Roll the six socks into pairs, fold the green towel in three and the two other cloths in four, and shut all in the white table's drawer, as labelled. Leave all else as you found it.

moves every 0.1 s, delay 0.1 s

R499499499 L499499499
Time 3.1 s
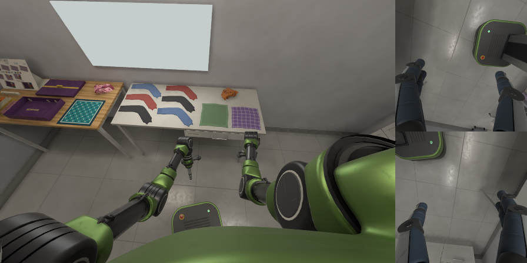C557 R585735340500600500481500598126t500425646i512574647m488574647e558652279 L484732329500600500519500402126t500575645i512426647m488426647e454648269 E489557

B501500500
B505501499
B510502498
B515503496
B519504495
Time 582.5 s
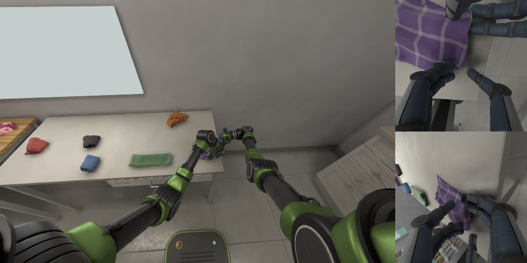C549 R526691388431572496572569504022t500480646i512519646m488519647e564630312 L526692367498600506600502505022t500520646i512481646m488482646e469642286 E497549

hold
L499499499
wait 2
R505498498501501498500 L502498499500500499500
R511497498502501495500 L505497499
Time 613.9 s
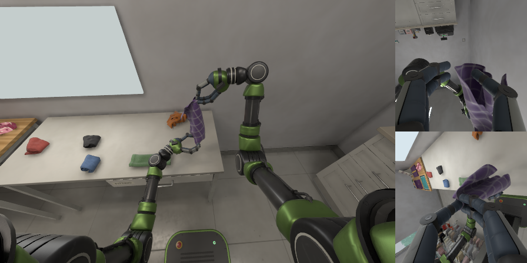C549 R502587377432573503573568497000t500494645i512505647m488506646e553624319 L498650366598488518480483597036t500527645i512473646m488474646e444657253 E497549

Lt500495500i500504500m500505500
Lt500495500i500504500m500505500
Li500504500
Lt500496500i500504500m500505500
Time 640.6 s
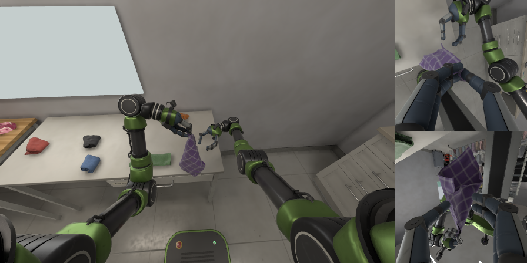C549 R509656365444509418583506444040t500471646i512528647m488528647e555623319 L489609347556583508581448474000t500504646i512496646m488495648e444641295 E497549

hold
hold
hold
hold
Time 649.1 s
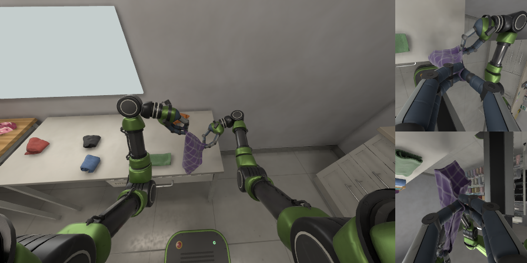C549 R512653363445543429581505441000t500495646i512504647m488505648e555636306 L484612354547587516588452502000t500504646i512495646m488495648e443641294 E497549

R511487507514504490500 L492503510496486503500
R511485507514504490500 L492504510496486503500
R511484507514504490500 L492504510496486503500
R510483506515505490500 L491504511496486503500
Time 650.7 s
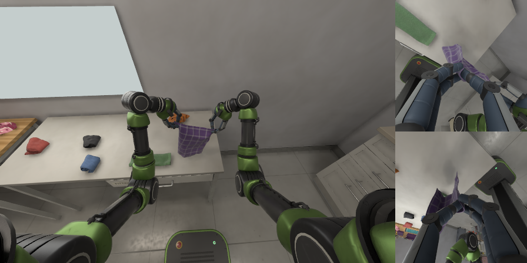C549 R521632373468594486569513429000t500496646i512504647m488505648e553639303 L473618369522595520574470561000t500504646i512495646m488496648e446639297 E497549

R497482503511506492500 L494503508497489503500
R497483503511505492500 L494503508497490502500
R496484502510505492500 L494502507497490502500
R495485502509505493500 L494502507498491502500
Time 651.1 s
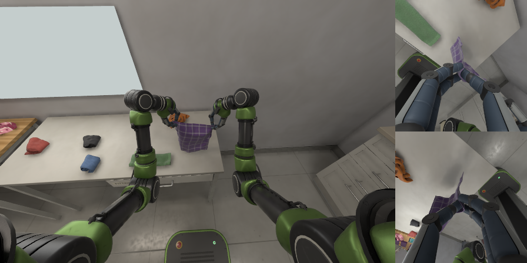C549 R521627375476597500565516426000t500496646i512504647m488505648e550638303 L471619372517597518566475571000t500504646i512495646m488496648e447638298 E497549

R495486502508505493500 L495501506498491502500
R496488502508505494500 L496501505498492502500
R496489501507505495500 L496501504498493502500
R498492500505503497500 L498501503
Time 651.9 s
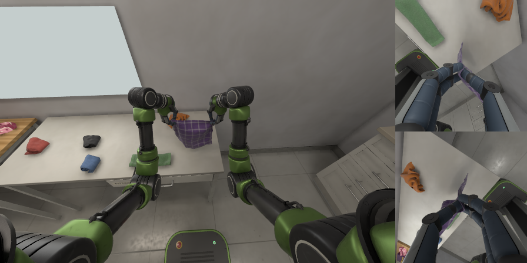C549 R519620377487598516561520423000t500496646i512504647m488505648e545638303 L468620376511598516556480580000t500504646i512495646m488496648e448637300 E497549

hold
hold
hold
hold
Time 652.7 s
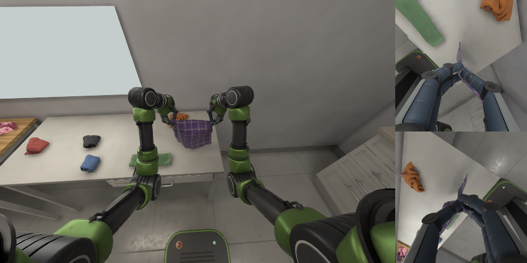C549 R519620377487598516561520423000t500496646i512504647m488505648e545638303 L468620376511598516556480580000t500504646i512495646m488496648e448637300 E497549

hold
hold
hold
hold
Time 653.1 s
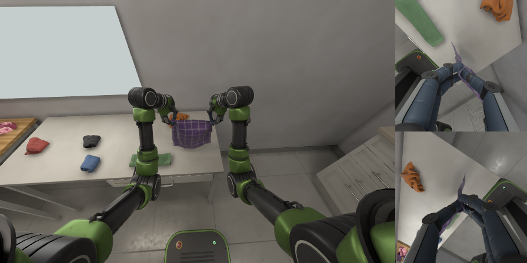C549 R519620377487598516561520423000t500496646i512504647m488505648e545638303 L468620376511598516556480580000t500504646i512495646m488496648e448637300 E497549

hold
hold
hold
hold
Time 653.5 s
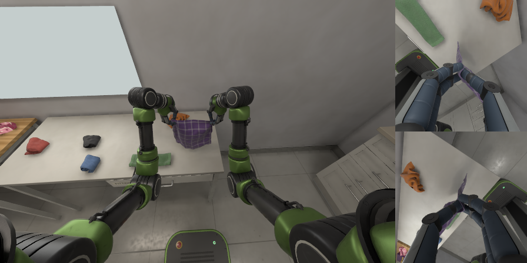C549 R519620377487598516561520423000t500496646i512504647m488505648e545638303 L468620376511598516556480580000t500504646i512495646m488496648e448637300 E497549

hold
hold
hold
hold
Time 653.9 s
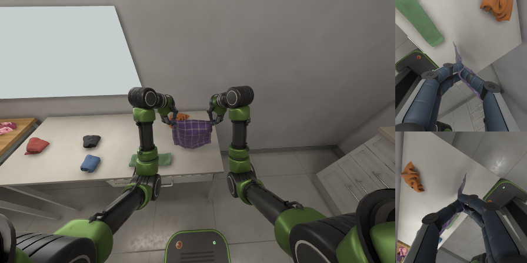C549 R519620377487598516561520423000t500496646i512504647m488505648e545638303 L468620376511598516556480580000t500504646i512495646m488496648e448637300 E497549

R501501495 L499502494
R503504490 L497504489500501500500
R506508485500499500500 L495508484
R507512482500498500500 L494511481500502500500
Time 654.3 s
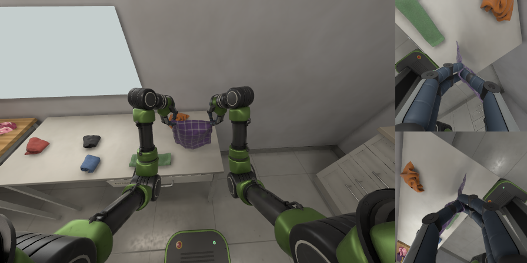C549 R519621376487598516561520423000t500496646i512504647m488505648e545639302 L468621375511598516556480580000t500504646i512495646m488496648e448638298 E497549

R508516482 L494515482500502500500
R507519485500498499500 L495519485
R504521493 L497522493499501500500
R502523501499499498500 L498523501498501501500
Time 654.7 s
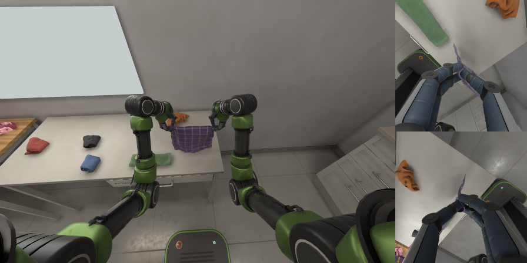C549 R522626371487598515563520425000t500496646i512504647m488505648e547643297 L466625369512598516558480579000t500504646i512495646m488496648e447642293 E497549

R500522508497500498500 L499523508497500502500
R499521513496500497500 L499521513497500503500
R499518517496500497500 L500518517497500503500
R499517518497501497500 L500516518497499503500
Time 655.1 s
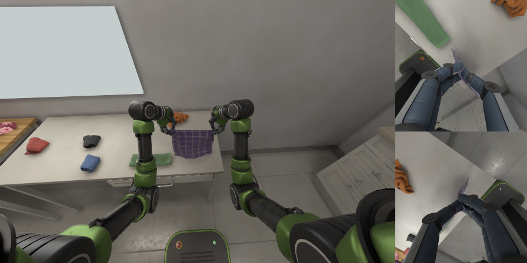C549 R522633373489599513564517425000t500496646i512504647m488505648e548644294 L466633371510599513559483579000t500504646i512495646m488496648e447644290 E497549

R499515520498502498500 L500514520497498502500
R499513520498502498500 L499513520497498502500
R500512521498502498500 L499513521498498502500
R500512521498502498500 L499512521498498502500
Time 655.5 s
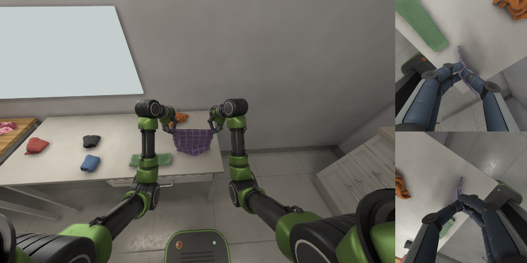C549 R522639380492599509563512423000t500496646i512504647m488505648e547642297 L465639378507599509558489581000t500504646i512495646m488496648e447641294 E497549

R499513521498502498500 L500513521498498502500
R499513521498502498500 L500513521498498502500
R499514521498501498500 L500513521498499502500
R500514521498501498500 L499514521498499502500
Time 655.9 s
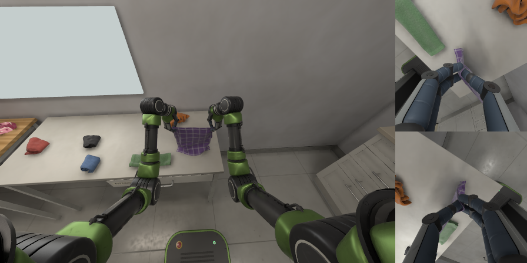C549 R521644387495600506561508421000t500496646i512504647m488505648e546640301 L465644386504600506556493582000t500504646i512495646m488496648e448638298 E497549

R499514521498501498500 L499514521498499502500
R499513521498502498500 L500514521498499502500
R499513521498502498500 L500513520498498502500
R500513520498502497500 L500513520498498502500
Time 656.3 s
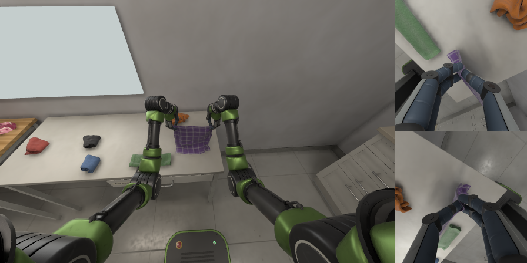C549 R521648394497600503561505421000t500496646i512504647m488505648e545637304 L465648392502600503556496583000t500504646i512495646m488496648e448636301 E497549

R500513520 L499513520498498502500
R499514520499502498500 L499513521498498501500
R499514521499502499500 L499514521
R499514520 L499514521500498500500
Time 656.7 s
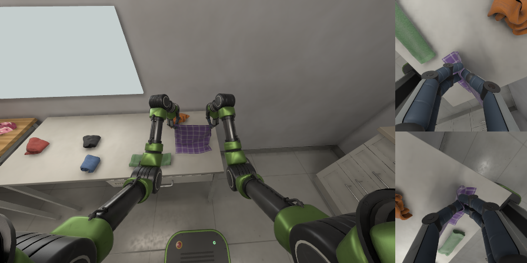C549 R521653401499600501559501419000t500496646i512504647m488505648e544633308 L465653399500600500554500584000t500504646i512495646m488496648e449632305 E497549

R499513520500502500500 L499514520500498500500
R500514520 L499513520501498500500
R500514520501502500500 L499514519501498500500
R500515520501502500500 L499514519501498500500
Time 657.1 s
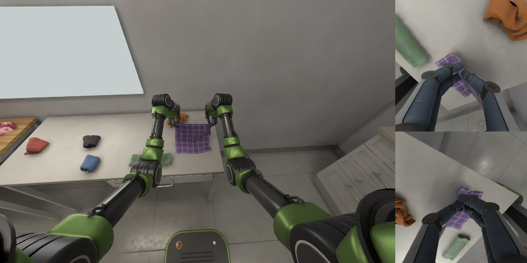C549 R521658408500600499557500418000t500496646i512504647m488505648e544629312 L465658406500600499552501585000t500504646i512495646m488496648e449628309 E497549

R500515519501502500500 L499515519
R499515519501502500500 L499515519500498500500
R499516518 L500516518
R499516517 L500516517501498500500
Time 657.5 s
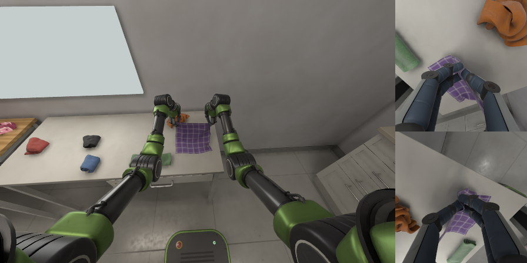C549 R521664416500600500555500417000t500496646i512504647m488505648e543624317 L464664414500600499550501587000t500504646i512495646m488496648e449622314 E497549

R500513513501501500500 L500514513
R500509509 L500510509
R500504505 L500505505
hold
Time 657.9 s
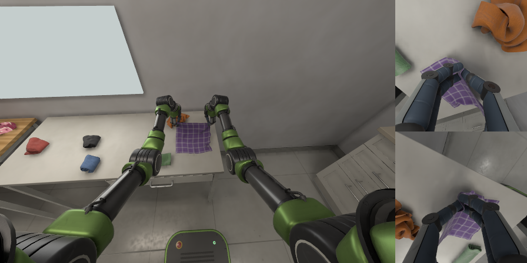C549 R520668420500600500555500416000t500496646i512504647m488505648e543621319 L464668418500600500549500587000t500504646i512495646m488496648e449619316 E497549

hold
hold
hold
R500500501 L500499500
R500500504 L499499502
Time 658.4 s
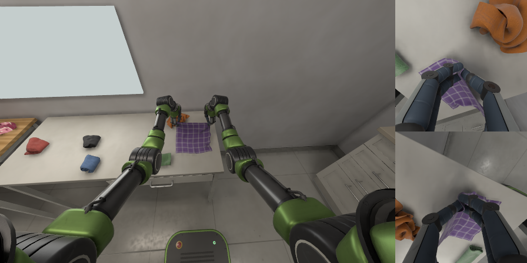C549 R520669421500600501554501416000t500496646i512504647m488505648e543621320 L464669419500600500549500587000t500504646i512495646m488496648e450618317 E497549

R500499507 L499499505
R500499510 L499499507
R500499511 L500499508
R500500511 L500499508
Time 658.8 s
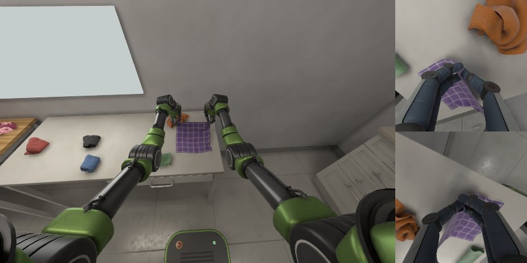C549 R520669424500600500554500416000t500496646i512504647m488505648e543618322 L464669421500600500549500587000t500504646i512495646m488496648e449616319 E497549

R500499509 L500499507
R500498506 L500499504
hold
R500498500
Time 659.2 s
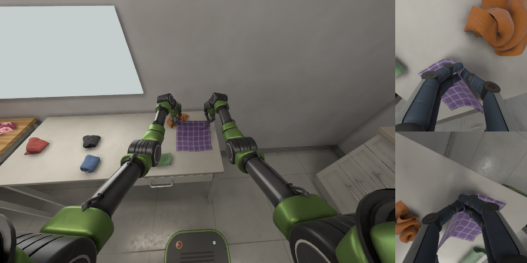C549 R520669427500600500554500416000t500496646i512504647m488505648e542612326 L464669424500600500549500587000t500504646i512495646m488496648e450611322 E497549

hold
hold
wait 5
R500498494500501500500 L500498494500499500500
R501498490501502500500 L500497489501498500500
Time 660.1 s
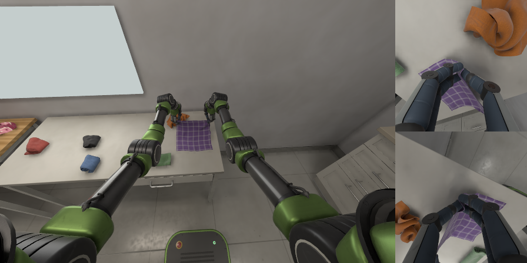C549 R520669427500600501554501416000t500496646i512504647m488505648e542612326 L464669424500600500549500587000t500504646i512495646m488496648e450611322 E497549

R502497484502502501500 L501497483502497499500
R502497480503502502500 L502496479503496499500
R502497477504502503500 L502497477503496498500
R502498476504502503500 L501497476504497498500
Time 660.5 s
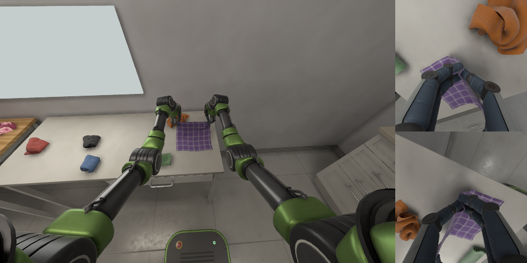C549 R521668422498600504552504415000t500496646i512504647m488505648e544622319 L465668418501600503545497589000t500504646i512495646m488496648e450621314 E497549

R502499476505502503500 L501499476504498498500
R502500477506501503500 L500500476505499498500
R502501477507501504500t500514493 L501501476505499497500
R502502477508500505500 L500501476506500496500
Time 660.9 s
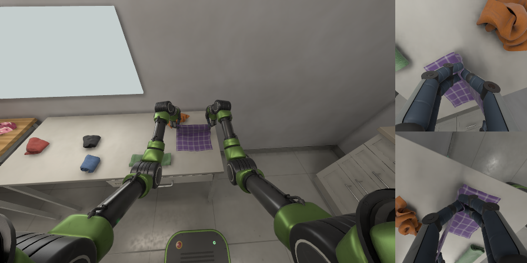C549 R521668416495599509551511414000t500496646i512504647m488505648e545630312 L465668412503600508544492590000t500504646i512495646m488496648e449629308 E497549

R501503476509500506500 L500503476507500496500
R501505476510500506500 L500504477508500496500
R501506477511500506500 L500506477509500496500
R501507477511500507500 L500506478509500495500
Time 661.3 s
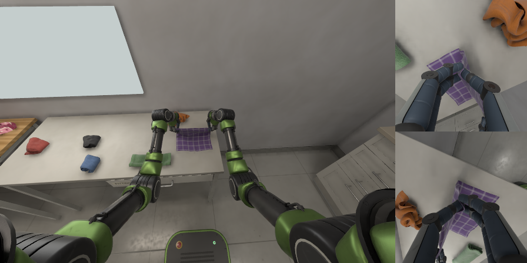C549 R521670408488597520549523416000t500496646i512504647m488505648e547640301 L465670405508598516543482589000t500504646i512495646m488496648e448638298 E497549

R502507478511500507500 L500508478509500496500
R502509478511500507500 L500509479509500496500
R502510479510500506500 L500511479509500496500
R501512480510500506500 L500512480509500496500
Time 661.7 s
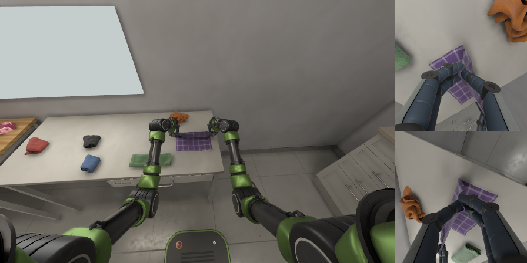C549 R522673401480592533547539421000t500496646i512504647m488505648e550649285 L465673398513595528542470586000t500504646i512495646m488496648e446647284 E497549

R501513481510500506500 L500513481508500496500
R501515482510500506500 L500515482508500496500
R501516483510500506500 L500516483508500496500
R501517484510500506500 L500517484508500496500
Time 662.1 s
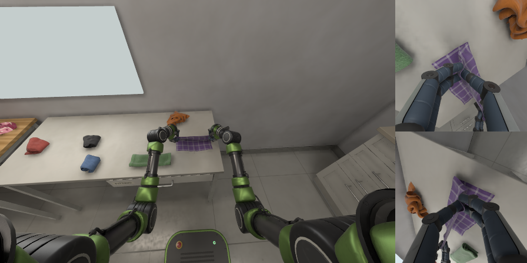C549 R522677396475587542544549425000t500496646i512504647m488505648e551653276 L465677393517592535540461583000t500504646i512495646m488496648e446651275 E497549

R501518485510500506500 L500517485508500496500
R501519486510500506500 L500518486508500496500
R501519487509500505500 L500518487508500496500
R500519488508500505500 L500519488507500496500
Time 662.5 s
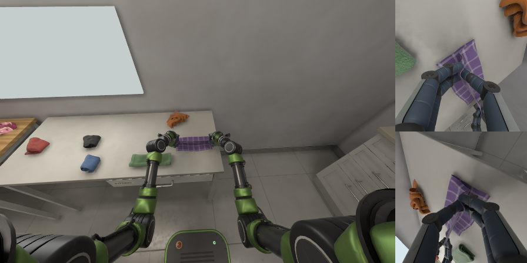C549 R522683392469580551541560431000t500496646i512504647m488505648e553656266 L465683388521588544538452579000t500504646i512495646m488496648e445654266 E497549

R501519489507500504500 L500519489506500497500
R501519490506501504500 L500519489505500497500
R501516491505501503500 L500516491504500498500
R500512493 L500512493
